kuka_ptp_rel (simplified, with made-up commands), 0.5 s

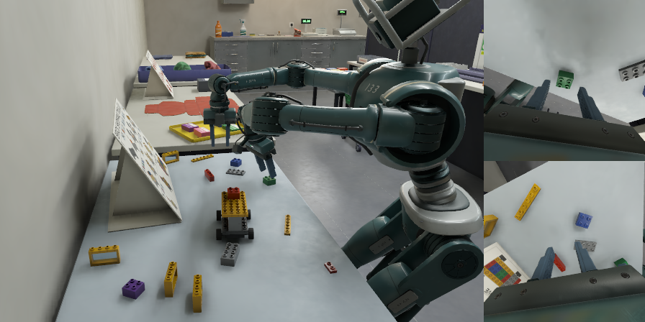R joints 92 36 -95 72 -87 87 -67, 567 -240 98, 0 1 -100, -98 -21 0, 40. L joints 91 -3 -104 75 114 -70 108, 388 -128 48, -27 -19 -94, 59 -80 0, 54. Torso joints 295. Base. Camera 292 1053 533, 14 -92 -36, -99 -15 0

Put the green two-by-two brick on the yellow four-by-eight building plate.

L: PTP_REL {A1 -1.75, A2 -0.95, A3 -2.61, A4 -0.98, A5 -0.16, A6 2.89, A7 -0.98}
L: GRIP(41.1)
